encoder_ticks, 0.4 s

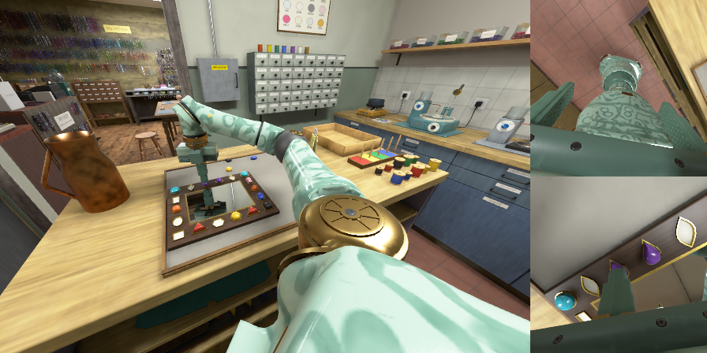R joints 90 68 -69 86 -143 134 29, 470 -468 1111, 0 0 -100, -88 -48 0, 0. L joints 148 23 -92 87 -95 141 -162, 337 90 1391, 0 0 -100, 0 -100 0, 110. Torso joints 367. Base. Head -68 32. Camera 90 -83 1427, 33 -79 -52, -92 -38 0
3070,2826,1266,3029,423,3571,2374,0,3733,2308,1005,3036,966,3648,203,110,367,0,0,2048,1280,2407

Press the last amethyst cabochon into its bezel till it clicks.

3107,2834,1243,2991,410,3592,2303,31,3734,2309,1005,3038,966,3648,204,110,367,0,0,2048,1281,2407
